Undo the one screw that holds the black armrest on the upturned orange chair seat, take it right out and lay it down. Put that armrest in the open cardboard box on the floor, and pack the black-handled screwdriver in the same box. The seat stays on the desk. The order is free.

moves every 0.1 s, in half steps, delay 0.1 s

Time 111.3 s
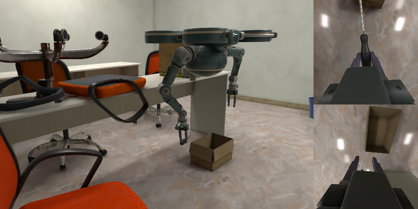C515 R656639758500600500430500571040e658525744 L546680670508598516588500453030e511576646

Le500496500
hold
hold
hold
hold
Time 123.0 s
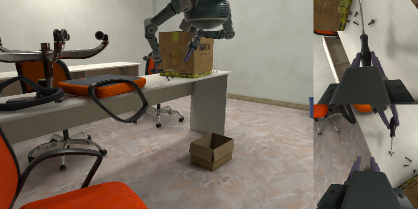C515 R550539722448582474463506593028e637489742 L497560739498570572520570432030e490479657

R451454451477490536500e501500497
R448444454476494541500e503502496
R445430460476498545500e503502496
R441420471476502550500e501502497
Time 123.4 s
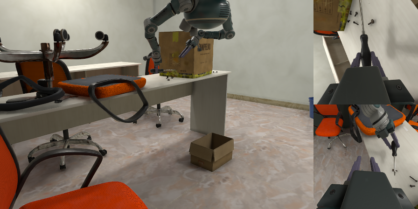C515 R540528713431560460456509590028e637489742 L497560739498570572520570432030e490479657

R440414487476510552500e501502497
R442412509476518552500e503502496
R447412533478528551500e503502496
R453414559481538547500e503502496
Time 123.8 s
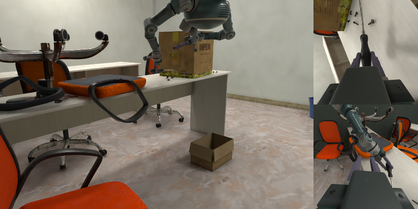C515 R529511714411525462463509593028e637489741 L497559739498570572520570432030e490479657

R462424586485548543500e504502494
R473436607491556536500e502502495
R483458620496560524500e501502497
R496476614501556511500e499502498
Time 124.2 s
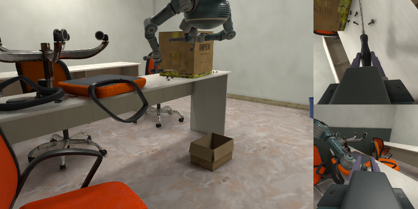C515 R523498733400501495495510599028e638489741 L497560739498570572520570432030e490479657

R506502606504552496500e500500500
R514522596507546483500e500500500
R520542586507542474500e498500501
R525558568505534464500e499500503
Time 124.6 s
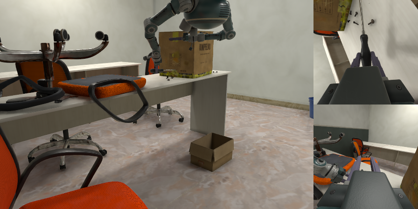C515 R525502753404509527528505596028e638489741 L497560739498570572520570432030e490479657

R531570549503526456500e497498504
R534576532502516450500e499498503
R538582514500506446500e499498503
R540584496499496445500e499498503
